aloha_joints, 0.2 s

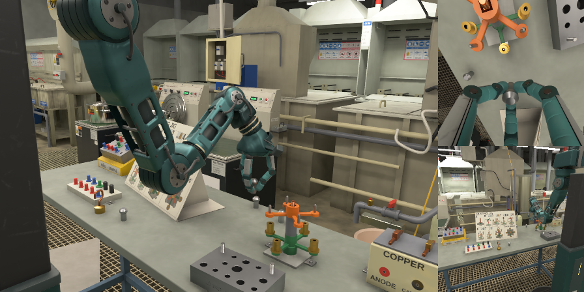R joints -5 18 111 -29 -98 -144, 493 -18 158, 0 0 -100, -73 69 1, 12, tips 0 -14 152, 12 7 151, -13 7 152. Torso joints 795. Base. Camera -225 -583 491, 70 68 -24, 70 -71 1
[-0.081, 0.306, 1.933, -0.498, -1.713, -2.512, 0.08, 0.000, -0.014, 0.152, 0.012, 0.007, 0.151, -0.013, 0.007, 0.152, 0.795, 0.000, 0.000, 0.000]

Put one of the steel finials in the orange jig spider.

[0.029, 0.375, 1.865, -0.460, -1.676, -2.568, 0.00, 0.000, -0.001, 0.145, -0.003, -0.002, 0.142, 0.003, -0.004, 0.142, 0.795, 0.000, 0.000, 0.000]
